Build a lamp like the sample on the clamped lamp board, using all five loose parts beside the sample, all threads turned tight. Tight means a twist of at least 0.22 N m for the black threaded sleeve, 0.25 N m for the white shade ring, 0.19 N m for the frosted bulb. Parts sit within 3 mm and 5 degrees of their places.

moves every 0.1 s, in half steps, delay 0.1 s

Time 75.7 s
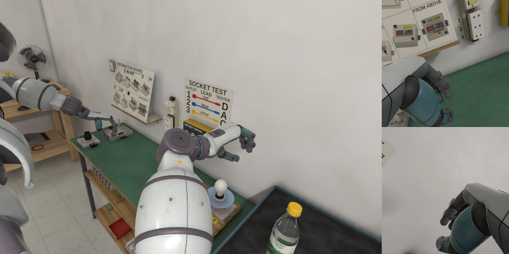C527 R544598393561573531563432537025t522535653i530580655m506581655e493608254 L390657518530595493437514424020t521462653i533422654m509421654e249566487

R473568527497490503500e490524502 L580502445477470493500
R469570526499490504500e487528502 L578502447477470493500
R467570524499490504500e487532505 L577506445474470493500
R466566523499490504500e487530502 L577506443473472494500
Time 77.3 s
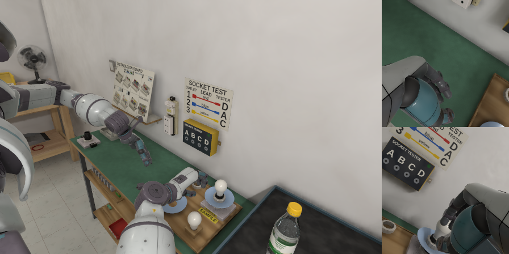C527 R511657412543580541556440557025t522535653i530580655m506581655e479636259 L454664464552573456512443419020t521462653i533422654m509421654e326597518

R463560523500490503500 L566524436470482516500e598534487
R464562524500490503500 L564530439471482517500e594536480
R468558523500492503500 L561536442473484518500e589536476
R471546523500492503500 L557534449474486517500e578532474
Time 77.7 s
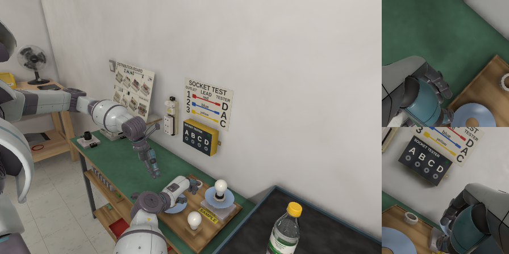C527 R503670417539581544553442561025t522535653i530580655m506581655e475644261 L468670449550569447530429436020t521462653i533422654m509421654e348605516

R475540518 L544534464478488515500
R484526515499496501500 L527522479488492510500
R490514508 L509512490
L503502497
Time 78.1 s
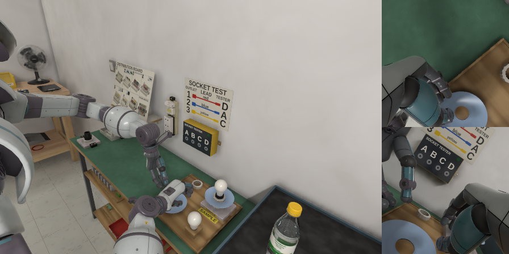C527 R499678421537582544552443564025t522535653i530580655m506581655e471649264 L476676442547566442542425449020t521462653i533422654m509421654e361610511

L500500500500500500500
hold
hold
R501516499
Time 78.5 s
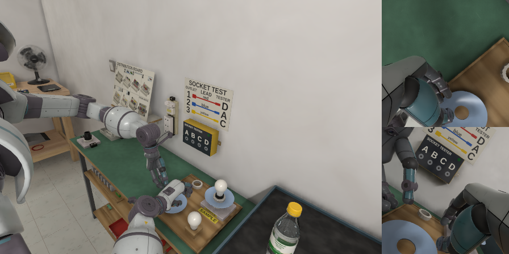C527 R498678421536582544552443564025t522535653i530580655m506581655e471649264 L476676442547566442542425449020t521462653i533422654m509421654e362611511

R501530499
R500534497
R503528497
R501522499
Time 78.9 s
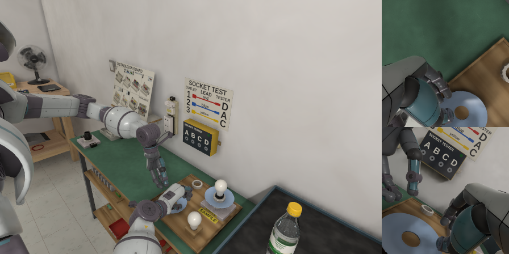C527 R498683421536582544552443564025t522535653i530580655m506581655e469651264 L476676442547566442542425449020t521462653i533422654m509421654e361611511

R501518499501500501500
R500516500
R500514500
hold
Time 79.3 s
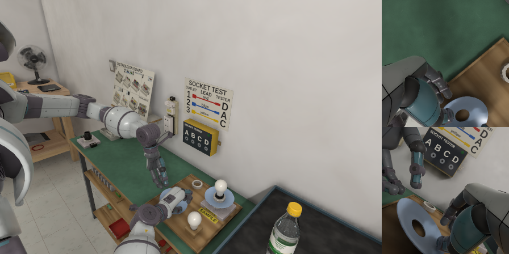C527 R499687420536582545552443563024t522536653i530580655m506581655e467652264 L476676442547566442542425449020t521462653i533422654m509421654e361611511

hold
Rt499497501
hold
Lt500499500i500501500m500502500
Rt499496501 L503502503494498503500t500498500i500501500m500501500
L507506504490498508500t501493499i500502500m500503499
Rt499495501 L510508504488496510500t500499500i500499500m500501500
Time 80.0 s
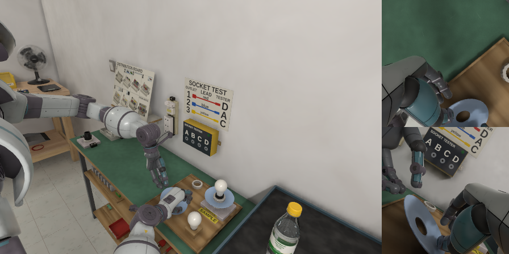C527 R499687420536582545552443563023t521537653i530580655m506581655e467652264 L476676442547566441543425450019t521462653i533422654m509423654e361611511

L513510501488496510500i500501500
L513516495490498508500m500499500
Rt500494500 L512520487i500501500
L512522481
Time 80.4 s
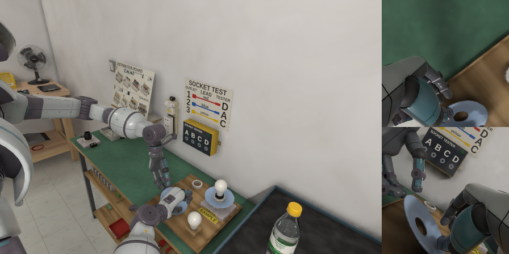C527 R499687420536582545552443563023t521537653i530580655m506581655e467652264 L478679442544564437549424457016t522460653i533423654m509424654e364613509

L511520483
Rt499494501 L507512490
hold
hold
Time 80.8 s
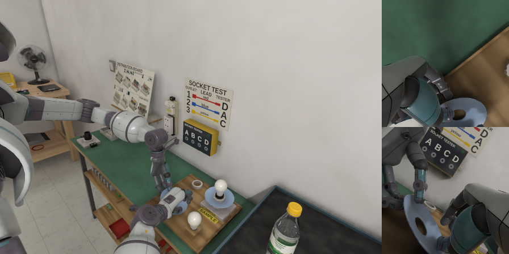C527 R499687420536582545552443563024t522536652i530580655m506581655e467652264 L480683439544564436549424458017t522460653i533423654m509423654e367616507

Rt499494502 L500500500t500499500i500501500m500501500
Lt500495500i500504500m500504500
hold
R500506500t499493501 Lt500496500i500504500m500504500
Lt500496500i500504500m500504500
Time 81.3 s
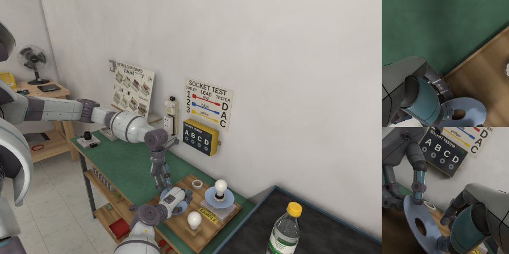C527 R499687420536582545552442563024t521536653i530580655m506581655e467652264 L480683439544564436549424457009t522456653i533427654m509426654e367616507

Lt500496500i500504500m500504500
Lt500496500i500505500m500504500
Rt499492501 Lt500496500i500505500m500504500
Lt499501500i500505500m500504500
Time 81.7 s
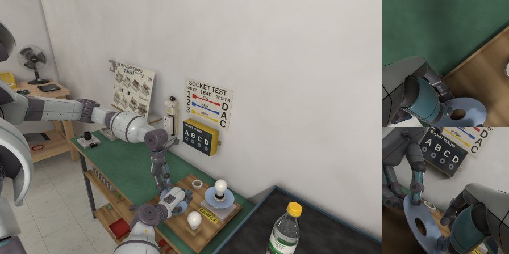C527 R499687420536582545552442563024t521536653i530580655m506581655e467652264 L480682439544564436549424458001t522453653i534432655m509431654e367616507

Lt500499500i500501500m500499500
Lt500494498i499502499m500501499
Lt501487496i499504498m500503498
Lt501485494i499506497m500505497
R500502500 Lt501487495
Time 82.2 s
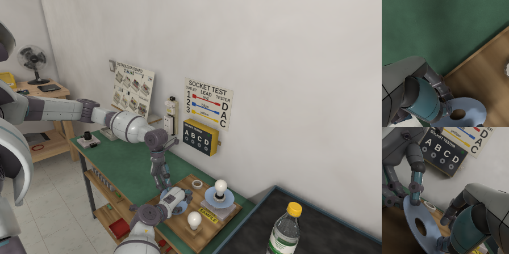C527 R499687421536582545552442563024t521536653i530580655m506581655e467652264 L480682439544564436549424458000t522451653i534433655m509433654e367616507

R503484497e514486497 Li498507498m499505498
R503460494t500492502e525476493 L500498503i498507498
R504430496500502497500t500498501e530474497 L501488501t501488496e500488506
R506410497500506497500t501505500e530476506 L497476500
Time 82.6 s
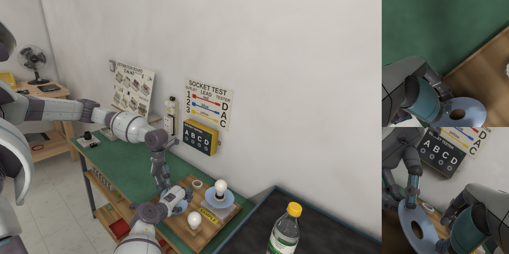C527 R499683420536582545552442563031t520529654i530580655m506581655e469650263 L480682439544564436549424457000t522450652i534434655m509433653e367616507

R507396501500508497500t501507499e533478514 L493456505499500499500
R506396503500510497500e534482523 L482446514497500497500
R509394505500510497500t500503499 L462440533498500496500
R513392506500510497500 L442438552497500494500
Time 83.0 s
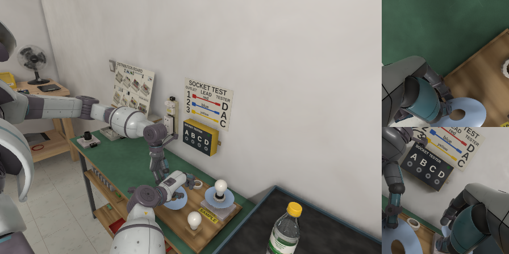C527 R501662420540581543554441560026t522534654i530580655m506581655e476645265 L479674440544563436548423458000t521450653i534434655m508433653e365611510

R516394509500510497500e537488542 L426446563496500496500
R519396509500510497500e540486548 L421456566496502496500
R523396510501510496500e542486552 L420466567496502496500
R526398510501510496500e541486556 L418474569496502496500
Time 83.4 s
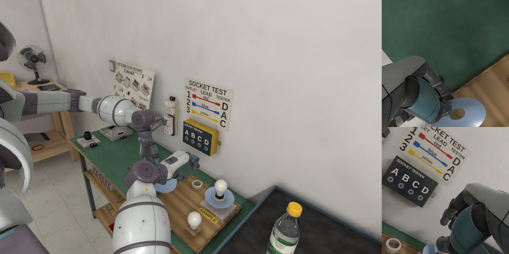C527 R504639421544580541557440556025t522535653i530580655m506581655e484642274 L464662452547560435546421459000t521450653i534434655m508433654e346604516

R529396510501510496500e541482559 L418476572494500495500
R532396510501510496500e542476560 L417478573494500495500
R533400508501510496500e542472560 L414484573496502496500
R534398507503510497500e541468559 L414486573497502494500
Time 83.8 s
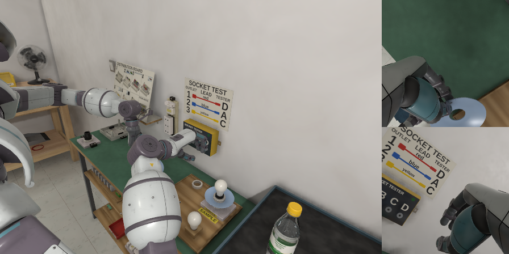C527 R511617423549578538559438551025t521535653i530580655m506581655e493638286 L447657467549556433543418462000t521450653i534434655m508433654e321598518

R537398504503510497500e538464556 L416490572497500494500
R536400503501510496500e538460553 L416490572496500496500
R537400495501510496500 L414492573496500496500
R536400493501510496500 L414494573497500494500
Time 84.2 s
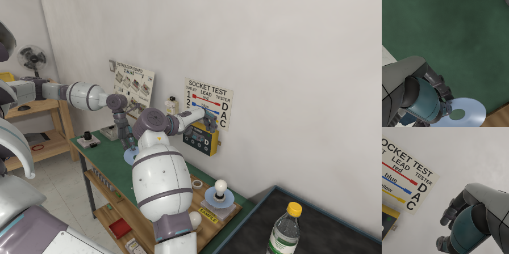C527 R519595424554576536561436546025t521535653i530580655m506581655e501630298 L428654483551553432539415464000t521450653i534434655m508433654e297590514

R535402486501510496500 L414496573497500494500
R533402479501510496500e531446525 L416496575497500494500
R531404469504510496500e527444511 L414498573
R529406459504510496500 L416500572497500497500
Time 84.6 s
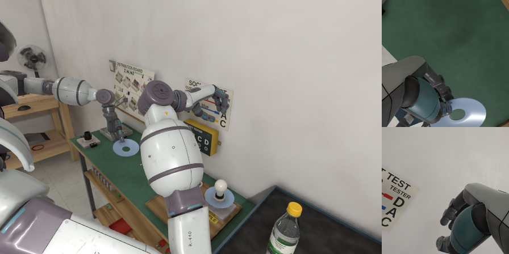C527 R527573422558575533563434541025t521535653i530580655m506581655e508620306 L410653498553549431536413466000t521450653i534434655m508433654e279582508

R527412446503508494500 L416502572496500496500
R523416437503508494500 L414504573497500494500
R521426427503510497500 L414504573497500494500
R520438418503510497500e503462446 L414506573497500494500
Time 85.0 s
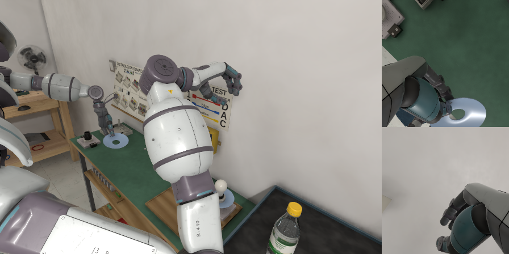C527 R533554411562572531563430535025t521535653i530580655m506581655e512610304 L392653514554545429533411468000t521450653i534434655m508433654e267575501

R523452410504508496500e494470424 L416506572498500496500
R527468402504508496500e483482409 L414508571498500496500
R535494402503510497500e470496394 L415512569497500494500
R541512407503510494500e456504385 L417510573497500494500
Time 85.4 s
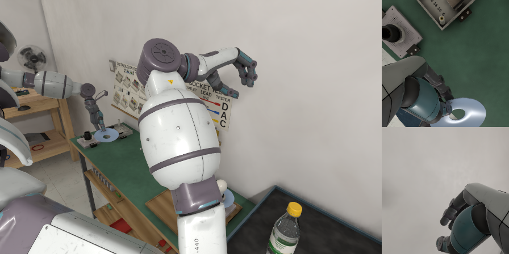C527 R538543392566569529563428529025t521535653i530580655m506581655e511604289 L373655529556542429529409470000t521450653i534434655m508433654e260570497

R543536426503508494500 L421514569497500497500
R541554443503508497500e446510394 L425518564497500497500
R535554459503508497500e450500409 L425518567498500496500
R524548473e462504438 L421520569498500496500
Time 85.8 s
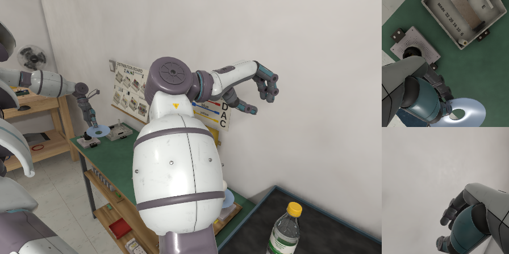C527 R547550375570567526562426524025t521535653i530580655m506581655e500606265 L355657544558538428526408472000t521450653i534434655m508433654e258569496

R512534490501504499500e479508470 L417526570496500496500
R506514497e492504490 L417532570496500496500
Re499500499 L421536569497500494500
L425542564498500496500
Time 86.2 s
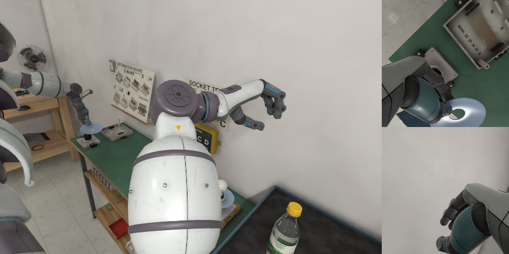C527 R550556371572565525562424521025t521535653i530580655m506581655e495606256 L338662559559534427522406474000t521450653i534434655m508433654e261572498

L439540552497500497500t502488496i498508497
R500502500 L456536536499500499500
L477524519
L492510506500500500500
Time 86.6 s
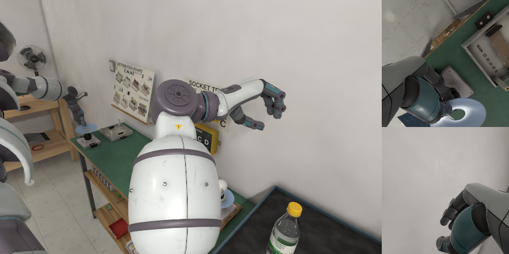C527 R550556371571565525562424521025t521535653i530580655m506581655e495606256 L325669570560531426520405476000t521450653i533434655m508433653e269580502

hold
hold
L504508501497500500500
L504518501493500502500
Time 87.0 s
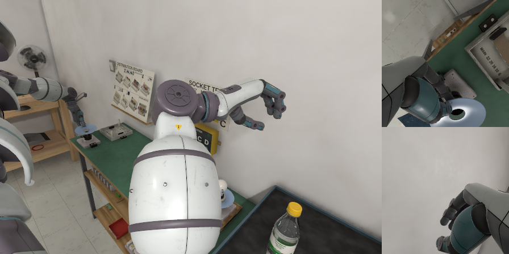C527 R550557371571565525562424521025t521535653i530580655m506581655e495606256 L323671571560531426519405476000t521451653i533434655m508433653e270581503

L504524501
L500524503497500500500
L500524500
L500526497e515508508
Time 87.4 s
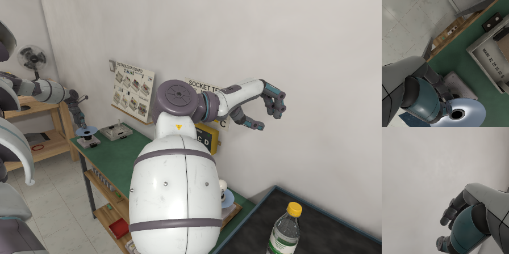C527 R550557372571565525562424521025t521535653i530580655m506581655e495606256 L324676572560529425520404479000t521451653i533434655m508433653e274585505

L500524500
L501522501t502491497i499506497m500504498
L500516500t501497499i500502499m500501499
L500504500t500501500i500499500m500499500
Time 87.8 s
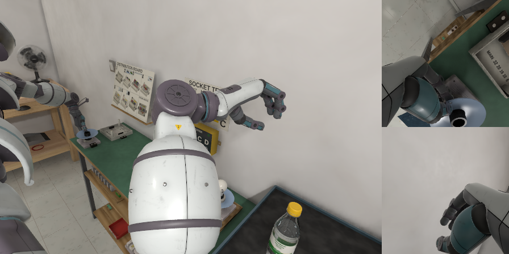C527 R550557371571565525562424521025t521535653i530580655m506581655e495606256 L324681571560528425520404479000t521451653i533434654m508433653e276587506

hold
Lt500501500i500499500m500499500
Li500499500m500499500
R500500500 Lt500503500i500497500m500497500
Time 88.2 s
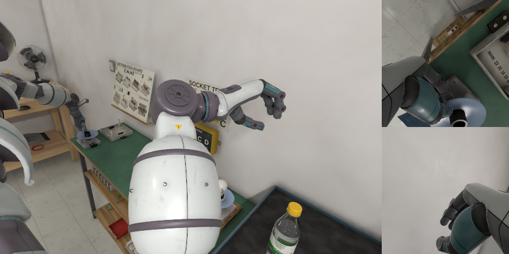C527 R550556371571565525562424521025t521535653i530580655m506581655e495606256 L324682571560529425520404479000t521453653i533433655m508432654e277588506

Lt500506500i500491500m500493500
Lt500506500i500493500m500492501
Lm501491501
L500502500t500501500m501492502
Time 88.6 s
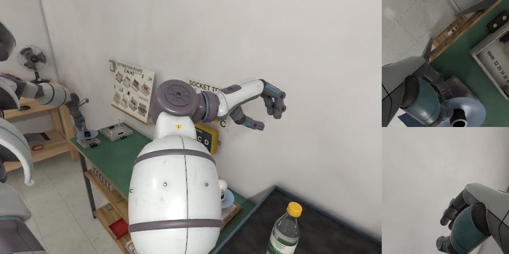C527 R550556371571565525562424521025t521535653i530580655m506581655e495606256 L324681571560529425520404479010t521457653i533426654m508429652e277587506

L491498510t500504500i500497500m501488502
L480492525t500507500i500494500m501483502
L479478529503500497500t500510500i500491500m500481501
L484462523510502495500t500511500i500489500m500481500
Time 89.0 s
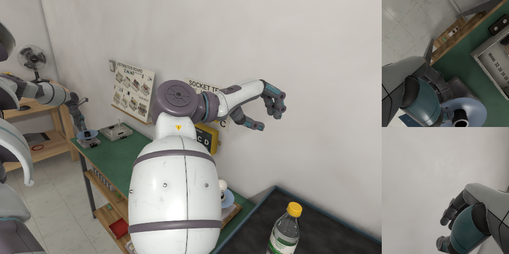C527 R550557371571565525562424521025t521535653i530580655m506581655e495606256 L322680574560529425520404479021t521462653i533422655m509419654e278588507

L506444505518504492500t500512500i500489500m500490500
L532432483526508489500t500512500i500489500
L555434466533510487500t500512500i500489500m500497500
L566446460535510486500t500512500i500489500m500494500
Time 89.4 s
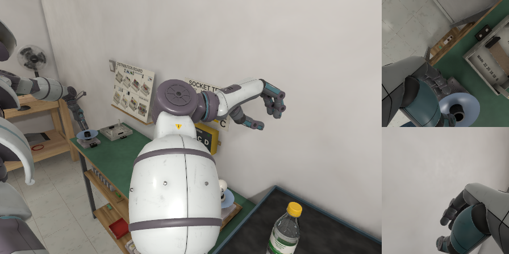C527 R550556372571565525562424521025t521535653i530580655m506581655e495606256 L322672576559533427516406470047t521473653i534410655m509402654e270580503

L572458457533510484500i500492500m500495500
L576466455533512484500
L577470454533512484500
L578474452532514486500e466474469
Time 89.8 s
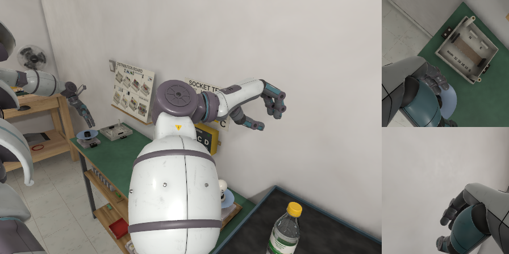C527 R550557371571565525562424521025t521535653i530580655m506581655e495606256 L338661567557547433501418443069t521487653i534398655m509397654e257568494

L577478451533514487500e473484476
L578480452532516486500
L578482452531516487500
L580486451531518487500
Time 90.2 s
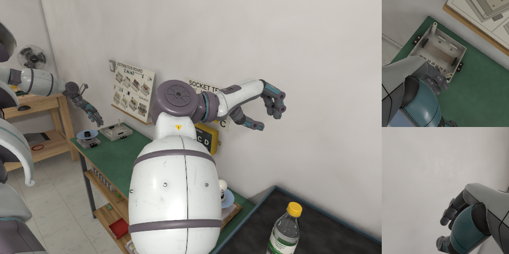C527 R550557371571565525562424521025t521535653i530580655m506581655e495606256 L354656557554558439487435426070t521487653i534398655m509397654e251563489

L580488451531518487500
L580488451532518489500
L580488451531520490500
L580490448528522490500
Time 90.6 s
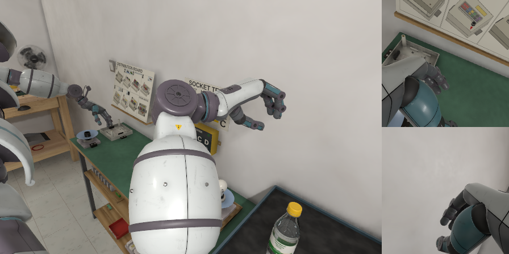C527 R550556371571565525562424521025t521535653i530580655m506581655e495606256 L372653547551568447471455415070t521487653i534398655m509397654e251562489

L581492450528522490500
L581494450529522492500
L581496450529524492500
L583496448528524490500
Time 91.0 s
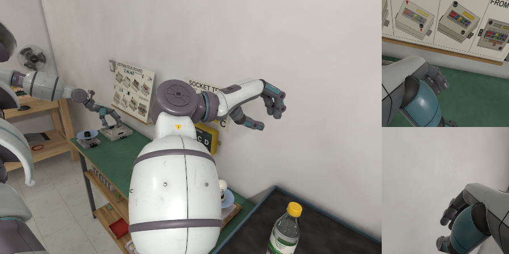C527 R550556371571565525562424521025t521535653i530580655m506581655e495606256 L387652538548575453457474414070t521487653i534398655m509397654e254564492

L584498447527524492500
L584498447527524495500
L584498449527526495500
L584500449527526495500
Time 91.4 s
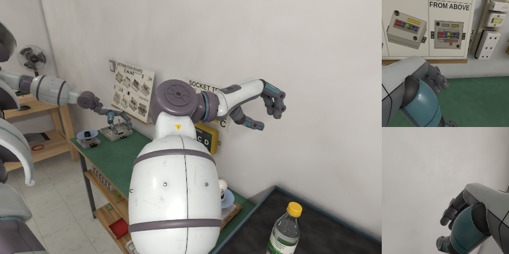C527 R550556371571565525562424521025t521535653i530580655m506581655e495606256 L407651526543582463439497421070t521487653i534398655m509397654e261571498

L584502447527526495500
L585502445528528496500e560540533
L587504446527528497500e567540534
L590504446524528497500e572542533
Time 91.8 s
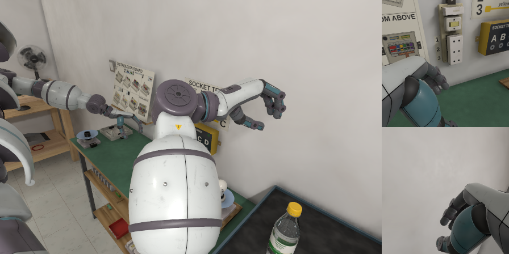C527 R550556371571565525562424521025t521535653i530580655m506581655e495606256 L425652515539588472424513436070t521487653i534398655m509397654e272580504

L588512445523528499500
L590508446525530499500
L588508445524530500500
L589510443524530500500
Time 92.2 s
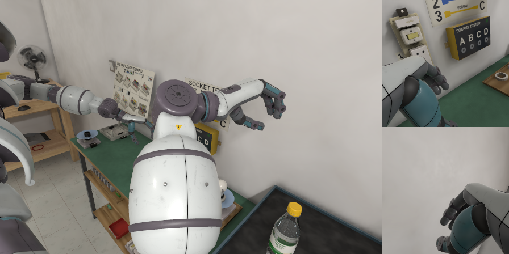C527 R550556371571565525562424521025t521535653i530580655m506581655e495606256 L444654504534592480412524458070t521487653i534398655m509397654e289590511

L592514443523530499500e600532521
L594516442521530500500
L594516442521530503500
L594520442521530503500
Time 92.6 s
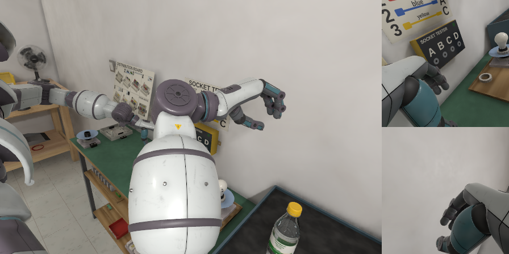C527 R550556371572565525562424521025t521535653i530580655m506581655e495606256 L464657492530595489405528483070t521487653i534398655m509397654e311597516

L594522442520530502500e616514506
L592524443519530503500e618506502
L592528443519528503500e617504493
L591530445516528504500
